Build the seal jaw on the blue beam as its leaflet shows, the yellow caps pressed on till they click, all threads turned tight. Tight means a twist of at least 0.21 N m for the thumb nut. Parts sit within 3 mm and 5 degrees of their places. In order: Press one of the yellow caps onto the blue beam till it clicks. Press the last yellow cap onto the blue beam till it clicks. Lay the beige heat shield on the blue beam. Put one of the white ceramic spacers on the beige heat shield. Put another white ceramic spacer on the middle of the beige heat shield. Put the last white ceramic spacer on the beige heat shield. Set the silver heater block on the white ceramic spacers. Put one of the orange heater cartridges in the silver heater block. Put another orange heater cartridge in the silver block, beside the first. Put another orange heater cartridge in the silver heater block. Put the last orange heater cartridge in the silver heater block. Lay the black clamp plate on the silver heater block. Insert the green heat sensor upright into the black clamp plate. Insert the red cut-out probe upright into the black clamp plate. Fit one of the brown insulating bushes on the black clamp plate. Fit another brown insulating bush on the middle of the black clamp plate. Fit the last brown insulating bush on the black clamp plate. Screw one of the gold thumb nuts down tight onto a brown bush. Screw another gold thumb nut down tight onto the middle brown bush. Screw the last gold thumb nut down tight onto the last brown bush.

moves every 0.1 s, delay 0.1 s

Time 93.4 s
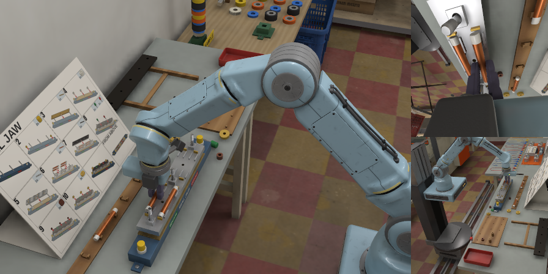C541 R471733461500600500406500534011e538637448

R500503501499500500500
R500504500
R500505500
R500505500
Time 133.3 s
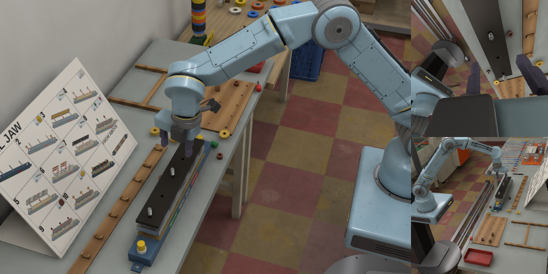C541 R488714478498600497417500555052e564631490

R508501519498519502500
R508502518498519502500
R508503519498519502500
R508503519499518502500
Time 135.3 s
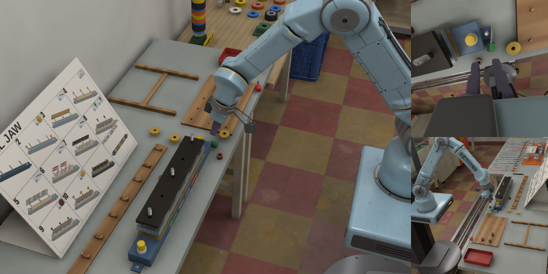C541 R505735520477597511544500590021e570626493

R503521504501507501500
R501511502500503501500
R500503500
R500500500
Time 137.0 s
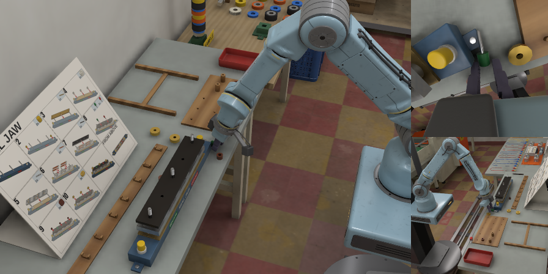C541 R507750523475595517556500583021e561634493

hold
R500500500
hold
R500499500
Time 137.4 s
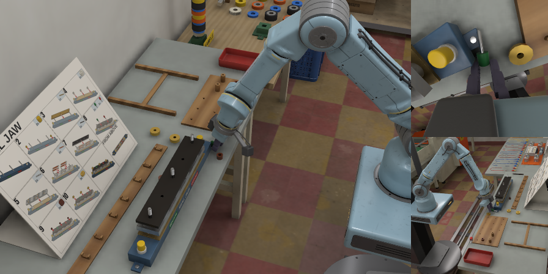C541 R507750522475595517556500583017e561634492

R500491500
R500480500
R500467500
R499461500500499499500
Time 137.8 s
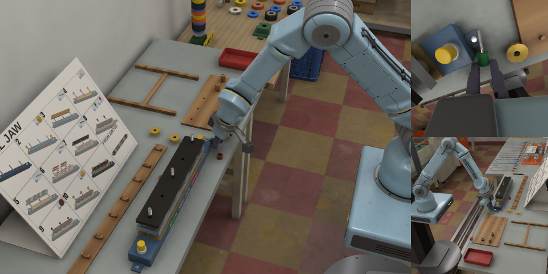C541 R507746523475595517557500583016e563632491

R500474500
R500491500
R500500500
hold
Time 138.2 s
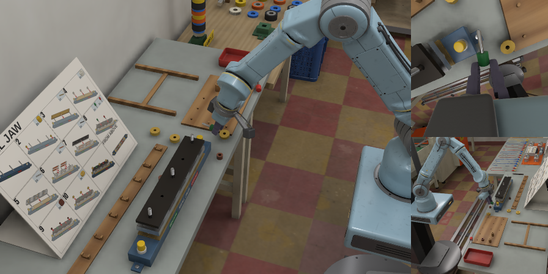C541 R507735522475595517556499583016e570627489

R500497500
R499483498499496498500
R498468495497491496500
R498467492496487494500
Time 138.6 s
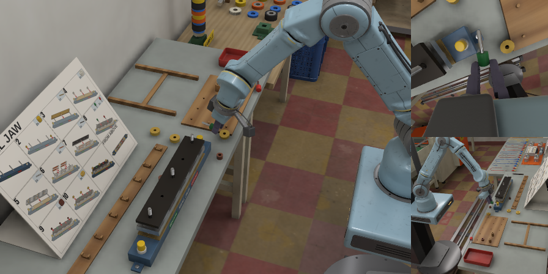C541 R506732522476596516554499584016e571625489

R497475490496484492500
R495482488496483492500
R495485487496483492500
R496488487497484491500
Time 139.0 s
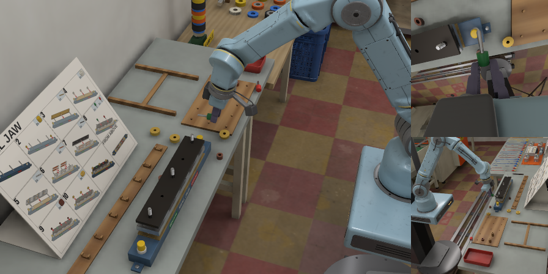C541 R505720518484599506534500594016e576622493

R496490487498484491500
R495491487499484491500
R495492487499484491500
R495493486499483491500
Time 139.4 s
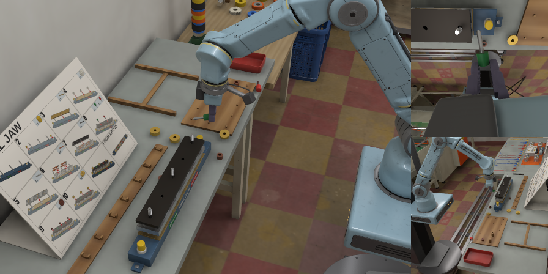C541 R503715512497600501509500600016e574624494

R495494487500483491500
R495494487501483491500
R495495487502484491500
R495495487502484491500
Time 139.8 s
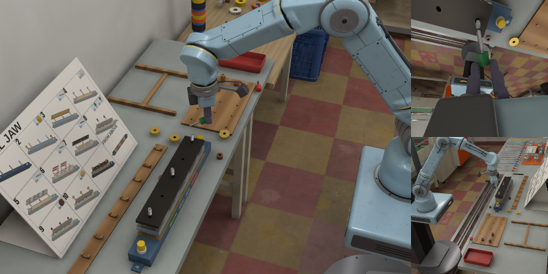C541 R501713506510599502484500599016e569627493

R495497487502484491500
R494497487503484491500
R494496488504484492500
R494497487504483492500
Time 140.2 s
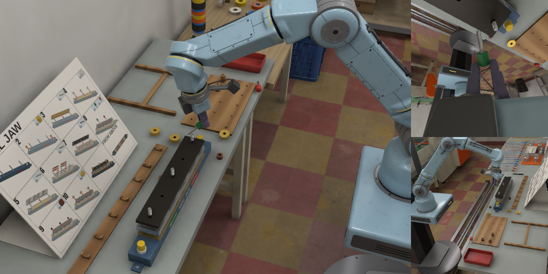C541 R499711501521597508463500593016e564632490

R495497487504483492500
R494498488505484492500
R494498488506484493500
R493498488506483493500
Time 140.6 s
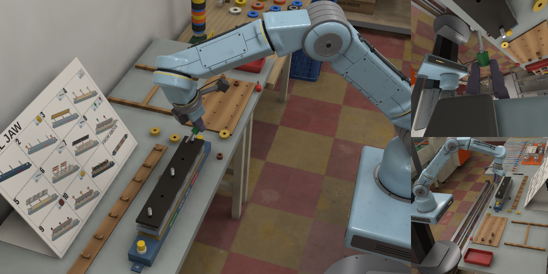C541 R496709495530593522439501579016e559636485

R493498488506483494500
R493499488507483494500
R493499488508484494500
R493499489508484495500
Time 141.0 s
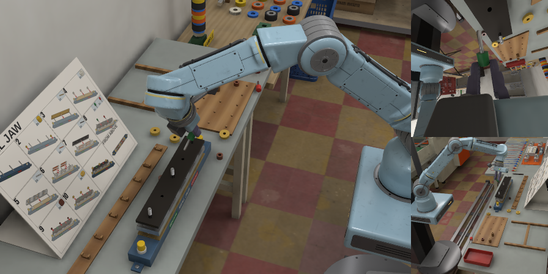C541 R493708490531587539420501561016e556641477

R493500489507484496500
R492499488508484496500
R492500488509483496500
R492501488509483497500
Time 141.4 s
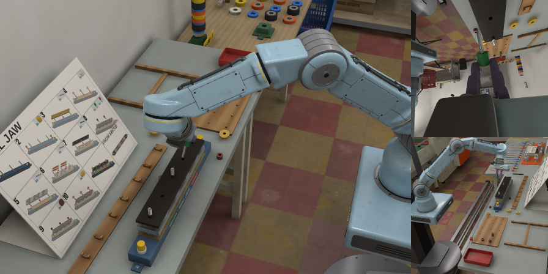C541 R490708485525579556408501539016e555644470

R492500488508484498500
R491500488509484498500
R491501488509484499500
R491501488509483499500
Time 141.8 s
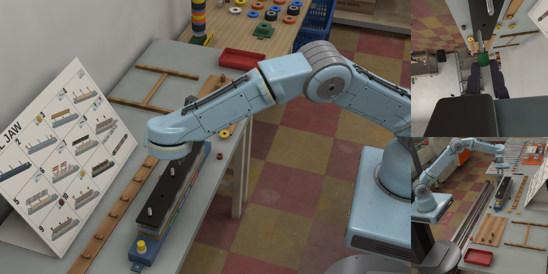C541 R487708479511570571401501515016e556646462

R491501487509483500500
R491502487509483501500
R492503488509484501500
R491503488509484501500
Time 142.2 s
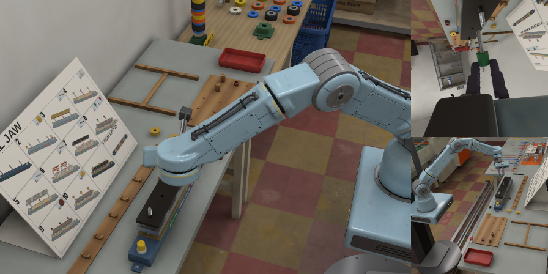C541 R483709474492559580401501490016e558646456

R491503487509484502500
R491504487508483503500
R491505488508483503500
R492506489508483503500
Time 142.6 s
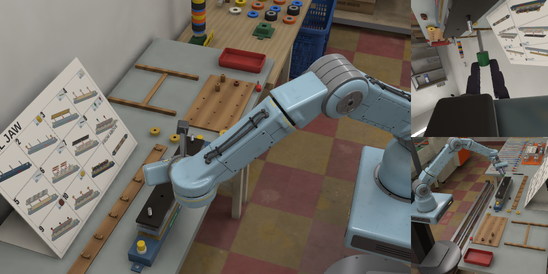C541 R479710468470548582406501466016e561646451

R492507488508484504500
R493509490508485505500
R494512492506486504500
R496512495504490503500
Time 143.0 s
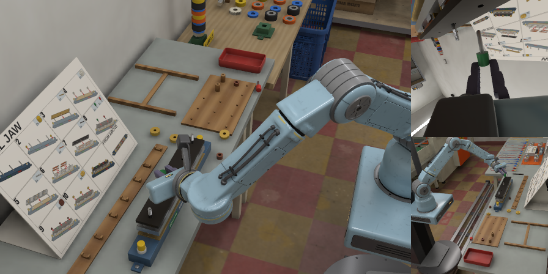C541 R475713463448536578417501444016e563646447

R499509497502495502500
R499505499
R500501501500499500500
R500500501
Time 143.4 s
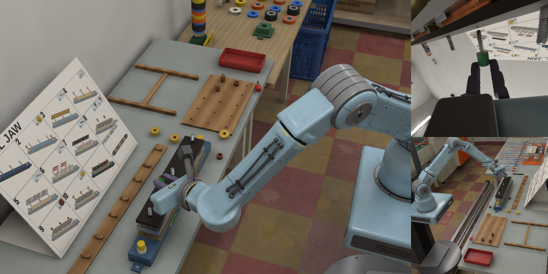C541 R474717462440531573423501436016e563647445

hold
hold
R500501500
R500502500
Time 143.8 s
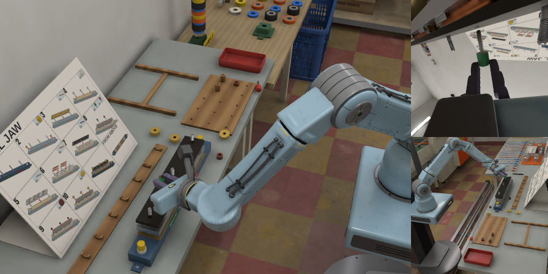C541 R474718462439531573423501436016e563647445

R500503500501500500500
R500504500
R500504500
R500504500
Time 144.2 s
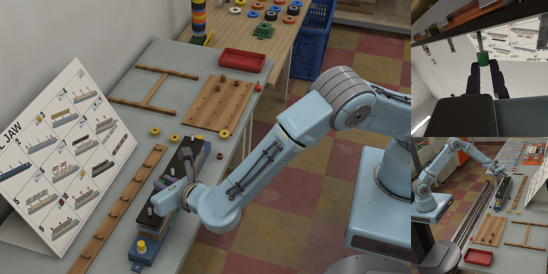C541 R474719462439531573423501436016e563648445

R500503500
hold
hold
hold
R500506500
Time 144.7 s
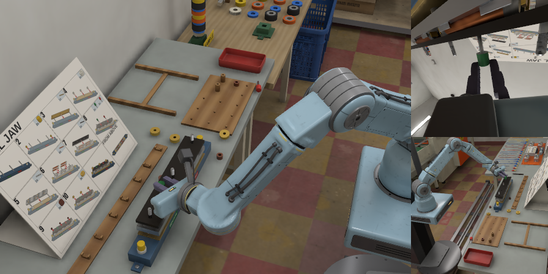C541 R474720462439531573423501436016e562649444

R500512500
R499514500
R500512500
R500508500
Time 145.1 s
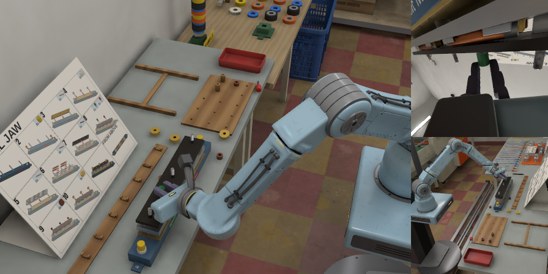C541 R474724462439531573423501436016e561651444

R500505500
R500502500
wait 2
R500502500500500500510
R500502500500500500507
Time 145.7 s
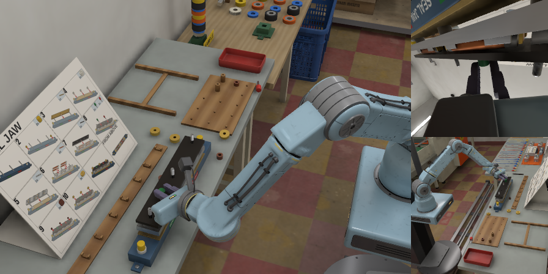C541 R474726462439530573423501436016e560653443

hold
hold
R501498500
R501496501
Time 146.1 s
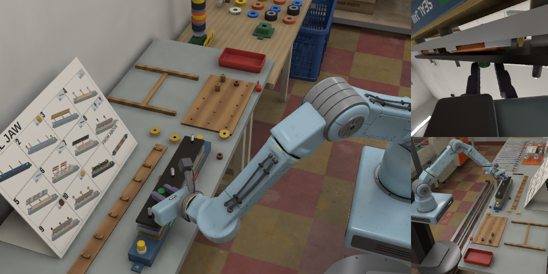C541 R474727462439530573423501436024e560653443

R502491502499501500500
R503485505
R508483513497503500500
R514486524495505499500
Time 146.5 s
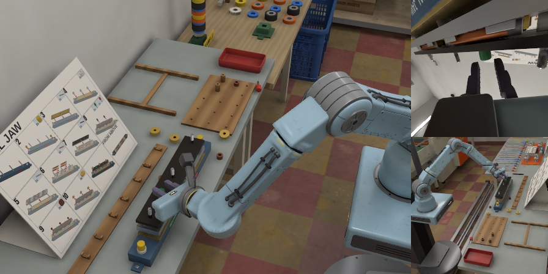C541 R475723463440531573423501436024e562650444

R519491533492507497500
R522498537490508493500
R523502536488507490500
R522504535487506488500
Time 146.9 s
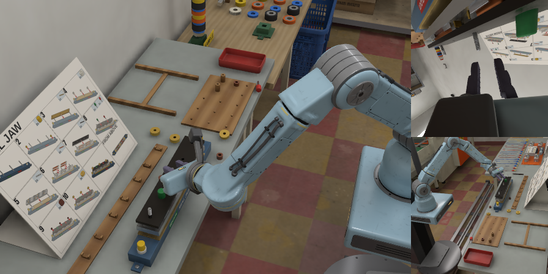C541 R482719476449542575417498444024e565640454

R520504530487505488500
R519505528487506487500
R518505527486506487500
R517505525486505487500
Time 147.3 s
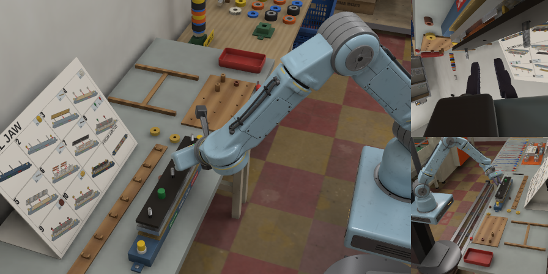C541 R492721490465564569413504451024e567632469

R517504525486506487500
R517505524486506488500
R517505524486507488500
R518504525486507488500
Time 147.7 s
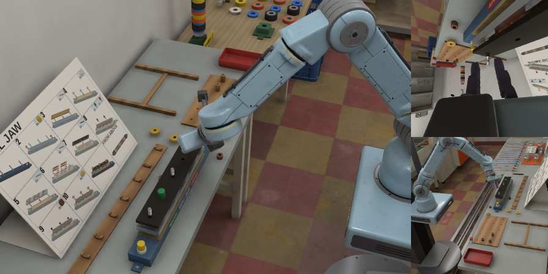C541 R499723501484582556410512457024e568628483

R518504525486507489500
R519505527486508490500
R519505529486508490500
R520505530486509491500
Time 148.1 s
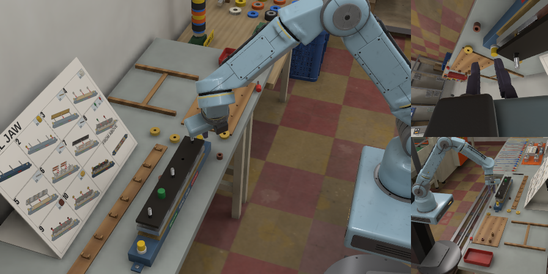C541 R507725512504592538409519464024e569627496

R523506534486510492500
R525507539486510494500
R526507543488510497500
R526507545492509500500
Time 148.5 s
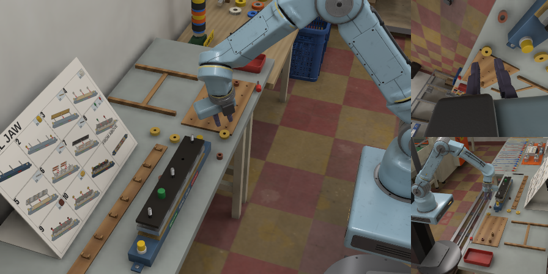C541 R516727527520597516407524472024e571628512

R526508545496508504500
R525509545500507507500
R524509546505507510500
R523509547509507512500
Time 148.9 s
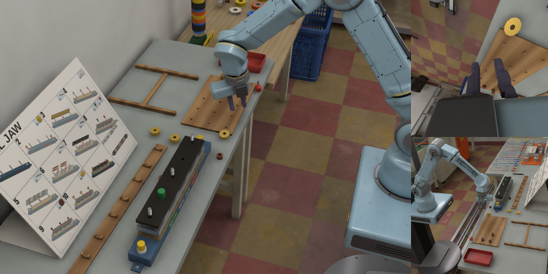C541 R527731547516598506403517483024e578627524

R522509545511506513500
R519508541512506513500
R517509538514506512500
R516508535514506512500
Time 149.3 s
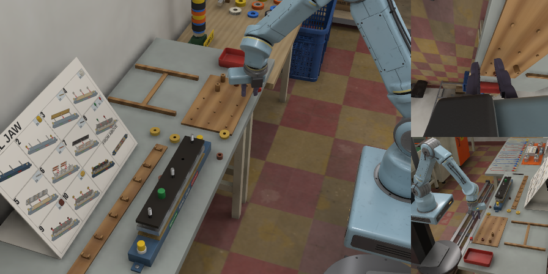C541 R537735567499598520400500494024e585625528

R514508530513506511500
R512507525512506509500
R510508522511505508500
R509508520510505508500
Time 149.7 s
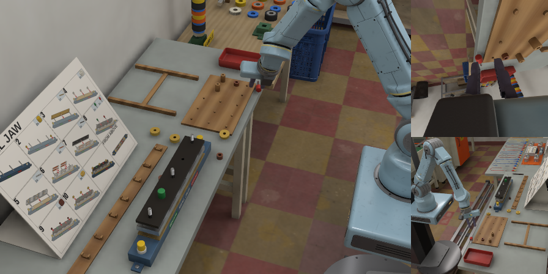C541 R543738580487592537401486501024e581626523

R509508519511506508500
R507508518511506507500
R506509515511506506500e463528482
R505508512509505505500e471525487
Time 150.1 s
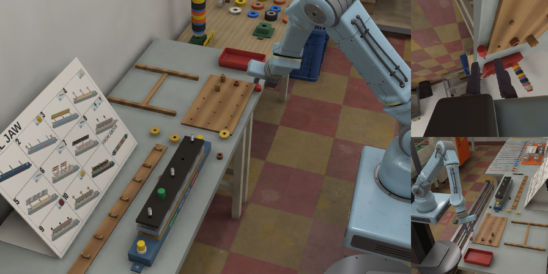C541 R547742589480582553404472507024e565634514

R502504506506503503500
hold
hold
hold
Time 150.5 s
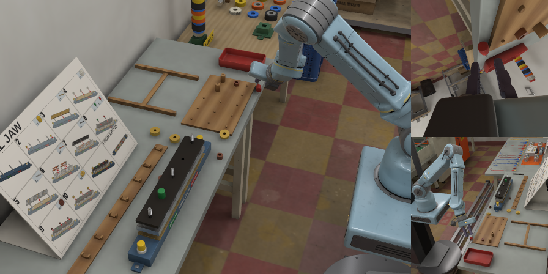C541 R548744592479576561406466509024e557641510

R499504500500499500500
R497508501500498500500
R496512501500497500500
R495513501
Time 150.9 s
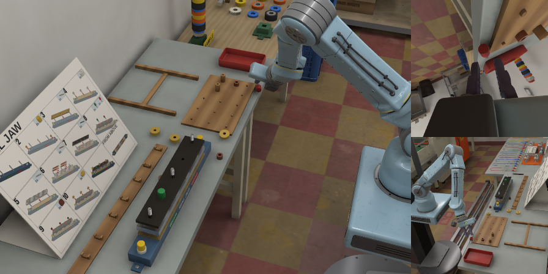C541 R548746593478576561406466508024e556642511

R495511501
R496508501
R498504500
R498502500
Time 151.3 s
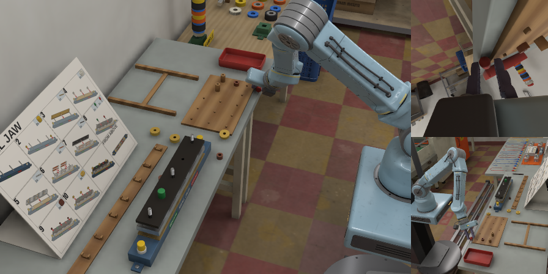C541 R546750593477576561406466506024e553647512

hold
hold
R500501500499500500485
hold
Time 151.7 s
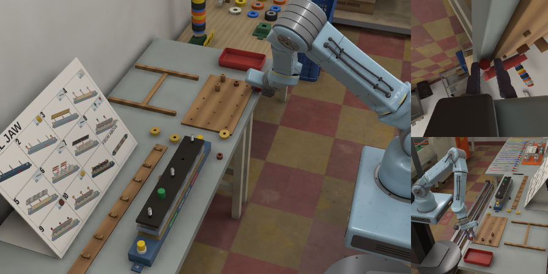C541 R545751593477576561406466506023e553647512

hold
hold
R500499500
R500493499
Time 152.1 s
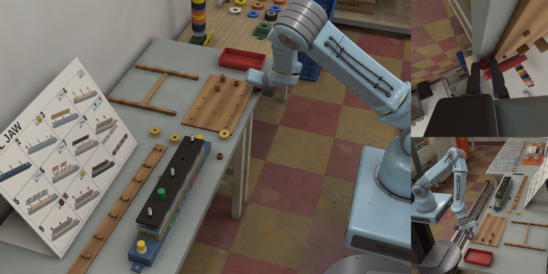C541 R545751593476576560406466506017e553647512

R499486499
R498479495497502499500
R495476490493505499500
R492478483490508499500
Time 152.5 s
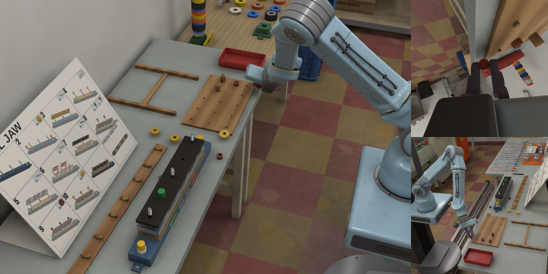C541 R545745592478578559406467508016e558641511

R489482479489509500500
R486484475488509500500
R485485472488509501500
R484486470488509501500
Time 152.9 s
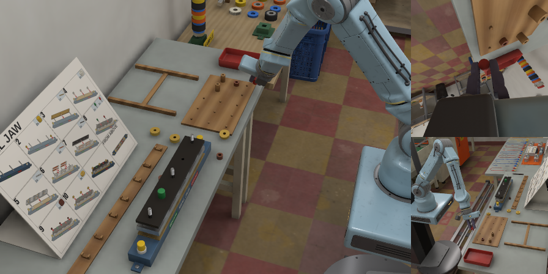C541 R540737583485586548408470525016e572628514

R484488469487510502500
R483489469487510503500
R483490469488510503500
R482490469488510504500
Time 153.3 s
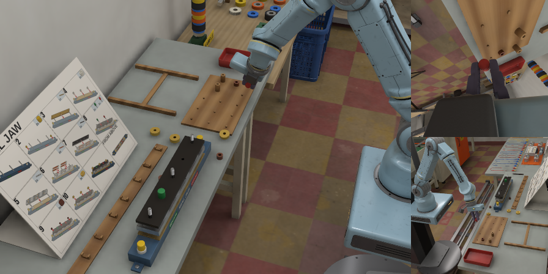C541 R534732571489593536413474541016e580623516

R482490469488510504500e504496496
R481490469488510505500
R481492468489510506500
R482491469489511506500
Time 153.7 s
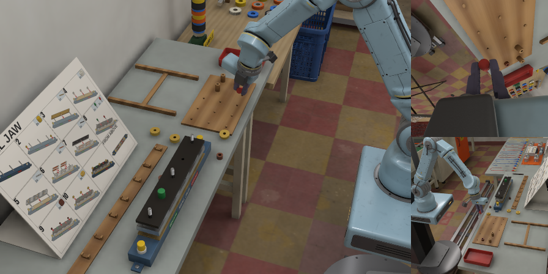C541 R526727556487597518423478560016e583621514

R481491467489511507500
R480492468490511508500
R481492469490511508500
R481492469490511508500
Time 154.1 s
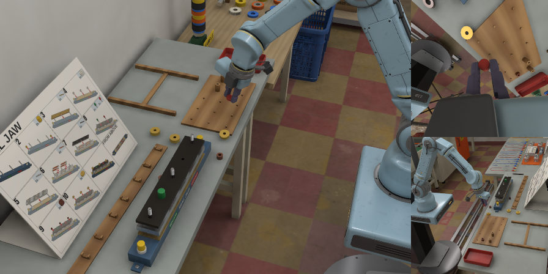C541 R519724543480598507435482574016e584620512

R480492469491511509500
R480493468492511509500
R480493468492512510500
R480493469492512510500
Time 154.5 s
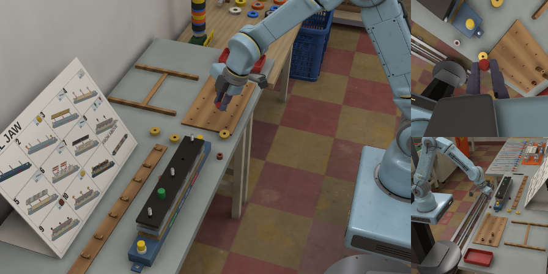C541 R509720528467594497453486587016e585619510

R481494470493512511500
R481495470493511511500
R480494471494512511500
R480495472495512512500
